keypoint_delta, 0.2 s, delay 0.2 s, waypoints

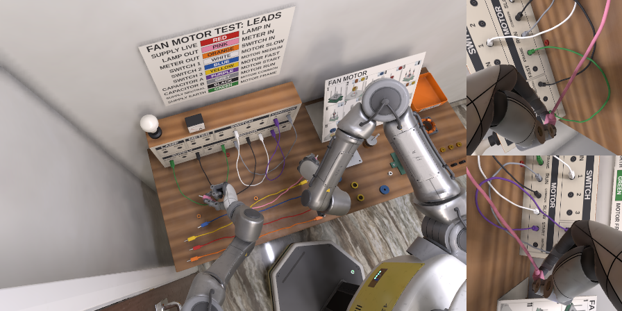R 292 1030 336, 42 66 62, -83 0 56, 0, tips 17 39 134, 17 62 136, 7 49 67, -11 47 60. L -98 1029 203, -85 52 7, -25 -28 -92, 0, tips 17 -38 134, 17 -61 136, 7 -48 68, -11 -47 60. Base. Camera 1187, -1 94 33, 100 1 0

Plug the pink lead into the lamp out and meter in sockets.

R454473499469500520456500515t505529487i506469485m500500500r500499500 L477480510500491543509496537t504472487i506529486m500500500r500501500 B500500499
